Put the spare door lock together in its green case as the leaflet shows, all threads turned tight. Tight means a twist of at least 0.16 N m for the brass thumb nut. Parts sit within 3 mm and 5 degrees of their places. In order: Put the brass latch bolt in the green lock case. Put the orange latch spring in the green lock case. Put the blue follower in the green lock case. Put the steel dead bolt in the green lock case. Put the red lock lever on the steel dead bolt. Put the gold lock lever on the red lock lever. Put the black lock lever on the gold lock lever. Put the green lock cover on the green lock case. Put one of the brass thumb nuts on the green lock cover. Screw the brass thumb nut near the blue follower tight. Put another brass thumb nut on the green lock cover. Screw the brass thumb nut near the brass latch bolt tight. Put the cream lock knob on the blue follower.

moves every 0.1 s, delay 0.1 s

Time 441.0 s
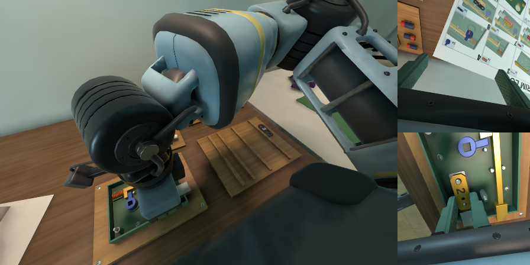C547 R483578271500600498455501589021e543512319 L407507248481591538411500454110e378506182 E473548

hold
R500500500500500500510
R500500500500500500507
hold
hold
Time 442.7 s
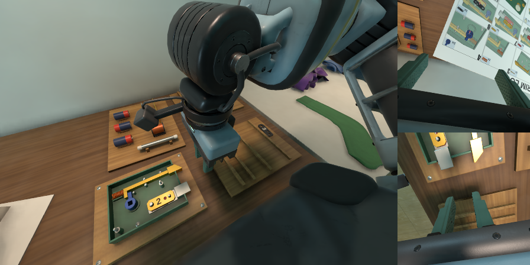C547 R505566288500600498456501590028e575512321 L407507248481591538411500454110e377506182 E473548

R543500531501501499500e553515488
R542500531501501500500e551515484
R542500531500502500500
R542500532
R543500532501501499500
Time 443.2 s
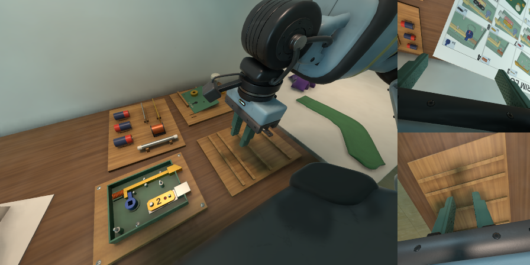C547 R528566305500600499459501591028e604521315 L407507248481591538411500454110e378506182 E473548

R543502531501501499500
R542505531
R538513528500501500500
R533520525500502500500
R522523517
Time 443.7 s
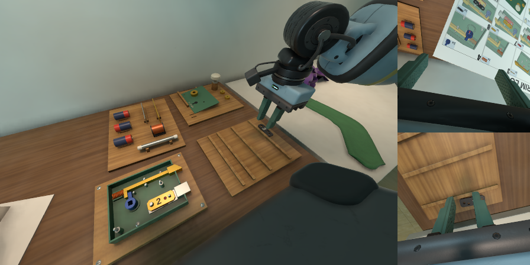C547 R550569322499600499460501592028e622531303 L407507248481591538411500454110e377506182 E473548

R511521508
R503514503
hold
hold
hold
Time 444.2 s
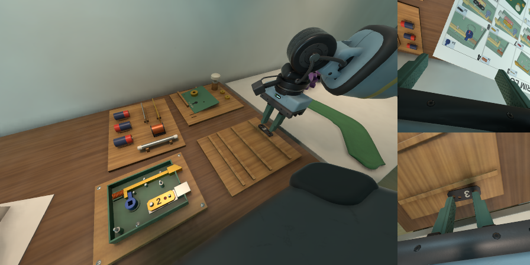C547 R556578327500600499462501592028e627535299 L407507248481591538411500454110e378506182 E473548

hold
R500500500501500500540
hold
R500500500500500500500
hold
hold
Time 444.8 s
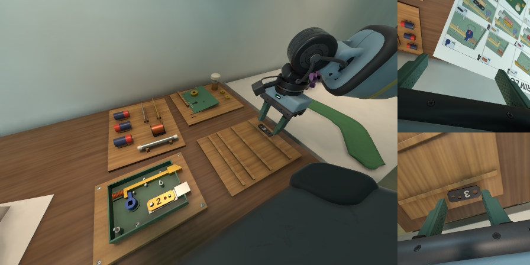C547 R556578327500600500462500592064e627535299 L407507248481591538411500454110e378506182 E473548

hold
hold
R500503500
R500506500
R500508500
R499509500
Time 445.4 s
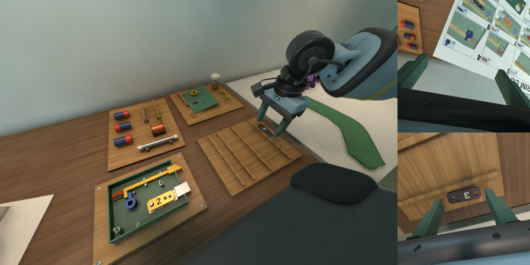C547 R556579327500600500462500592068e627536299 L407507248481591538411500454110e378506182 E473548

R499508500
R500506500
R500504500
hold
R500500500
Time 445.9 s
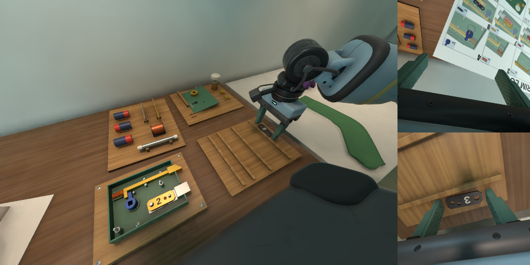C547 R556583327500600500462500592068e627537299 L407507248481591538411500454110e378506182 E473548

hold
R500500500500500500460
R500500500500500500460
R500500500500500500460
R500500500500500500490
R500500500500500500490
R500497500500500500490
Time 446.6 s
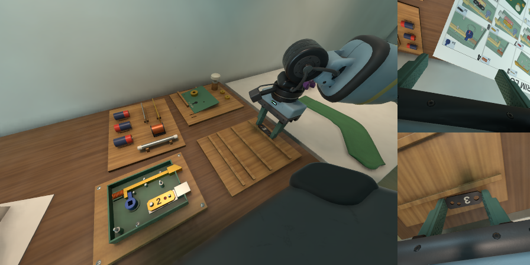C547 R556582327500600500461500592057e627537299 L407507248481591538411500454110e378506182 E473548

R501493500
R504492502
R508495504500500499500
R508500504
R504505502
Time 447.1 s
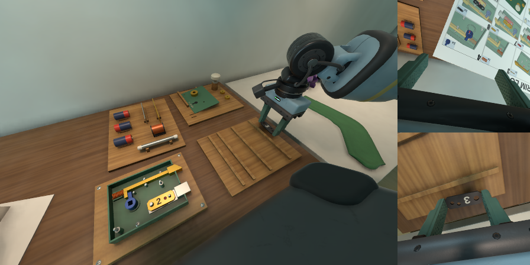C547 R558580328500600500461500592057e628536299 L407507248481591538411500454110e378506182 E473548

R501507501
R500506500
R500504500
hold
hold
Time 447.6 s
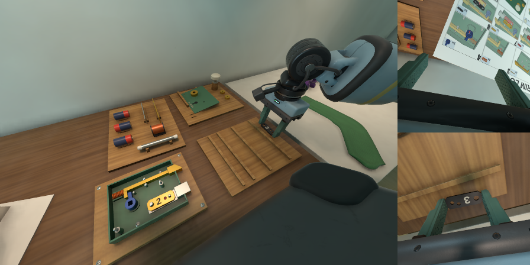C547 R558582328501600500461500592057e628537298 L407507248481591538411500454110e378506182 E473548

R500500500500500500510
R500500500500500500508
hold
hold
R500498500
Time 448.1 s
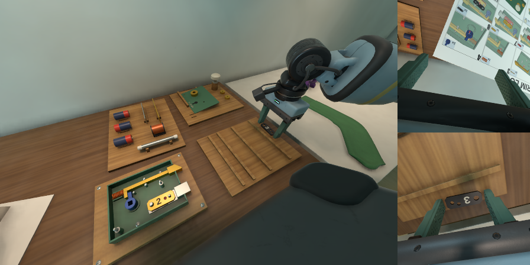C547 R558582328501600500461500592065e628537298 L407507248481591538411500454110e378506182 E473548

R500492500
R500488500500497500500e499494500
R500489500500488500500
R500491500500479500500
R500495500499471500500
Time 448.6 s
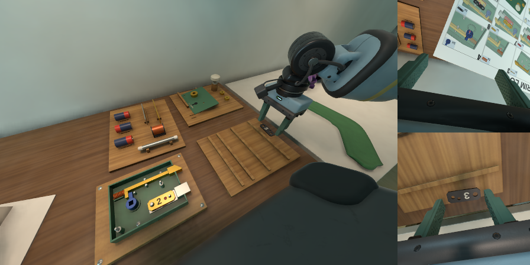C547 R558579329500600500451500587065e628537298 L407508249481591538411500454110e377506182 E473548

R500496500499466500500
R500498500500465500500
R500499500500464500500
R501500500500464500500
R501500500499464500500
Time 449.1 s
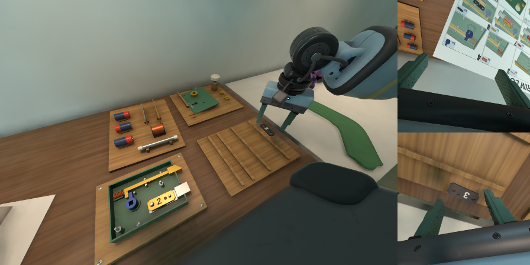C547 R558578329500600500409500542065e628537299 L407508249481591538411500454110e377507182 E473548

R500500500499464500500
R500501500500465500500
R500501500500467500500e501497499 Le501500500
R500502500500470500500
R500502501500477500500
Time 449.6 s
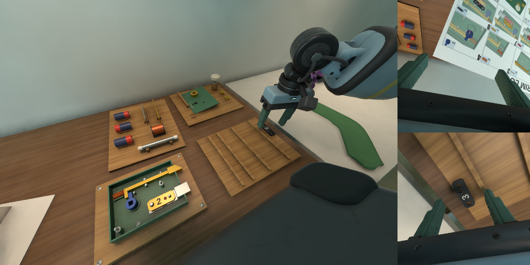C547 R559578328500600499402500479065e628536298 L407508248481591538411500454110e377506182 E473548

R500503500500485500500
R500502500
hold
hold
R500500500500500500468
hold
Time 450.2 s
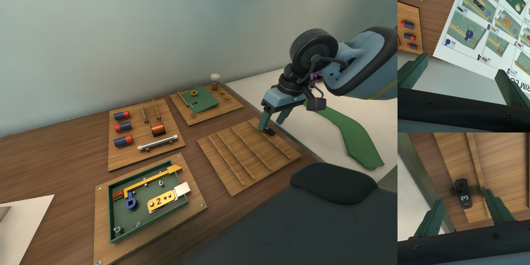C547 R558578328500600500408500462065e628536298 L407508248481591538411500454110e378506182 E473548

hold
hold
hold
hold
R500501500
R500504500
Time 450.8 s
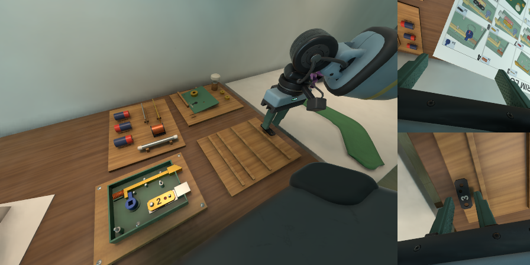C547 R559578328500600500408500462033e628536298 L407508248481591538411500454110e378506182 E473548

R500508500
R500509500
R500508501
R500507501
R500505500
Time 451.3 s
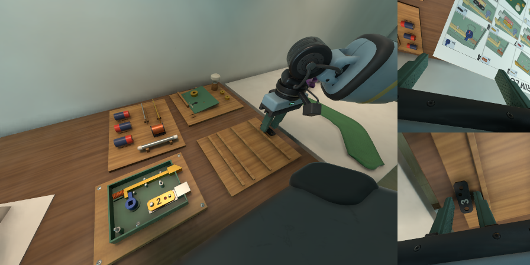C547 R558582329500600500408500462033e628537298 L407508248481591538411500454110e378506182 E473548

hold
hold
R500501500500499500467
hold
R500501500500500500500
hold
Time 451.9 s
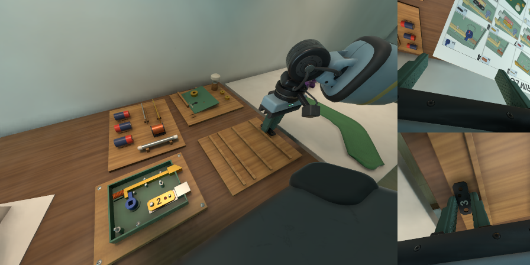C547 R558583329500600500408500461021e629537298 L407508248481591538411500454110e378506182 E473548

R500498500
R500492500
R498483498500499500500
R493473495500496500500
R485469489500491500500
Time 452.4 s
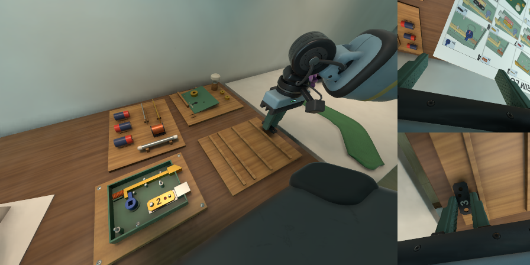C547 R558578328500600500408500460021e628536298 L407508248481591538411500454110e377506182 E473548

R472473480500483500500e482486517
R462481472500477500500e475483522
R457490469499474500500e470481524
R455496468499473500500
R454499467500473500500
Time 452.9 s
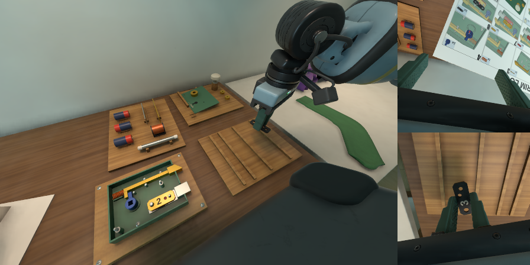C547 R541567315500600499429500430021e618529307 L407507248481591538411500454110e378506182 E473548

R454500467500473501500
R455500467499473501500e453485522
R455501467499473501500e447485519
R455500467499473500500e444486517
R455500467499473500500e441490514
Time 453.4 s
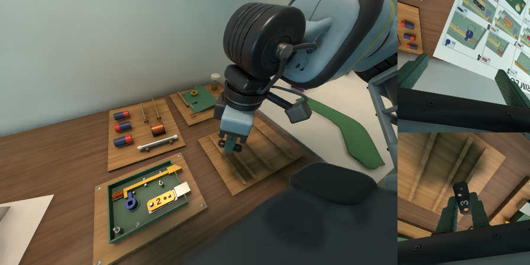C547 R517567297500600499472499404021e593520320 L407507248481591537411500454110e378506182 E473548

R454500468500473501500e439491509
R454501468500473501500e439494505
R455500467499473501500e439496500
R456503468499473501500e440498495
R458507469500475501500
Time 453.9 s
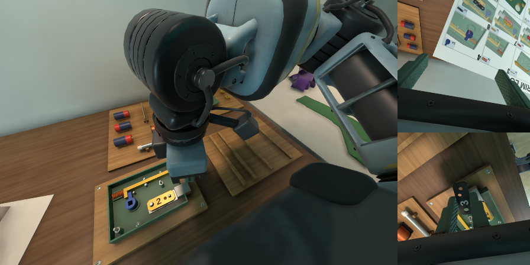C547 R493567279500600498522498403021e560516323 L407507248481591537411500454110e378506182 E473548

R465512474500479501500
R479517485500487500500
R492518495500495500500
hold
R500503500
